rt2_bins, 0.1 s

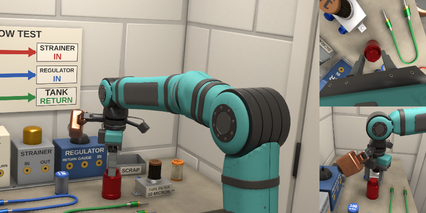R 698 5 85, 0 1 -100, -89 46 0, 48. Camera -510 595 580, 83 -51 -22, -51 -86 7

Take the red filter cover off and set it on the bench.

0 128 128 128 128 128 128 133
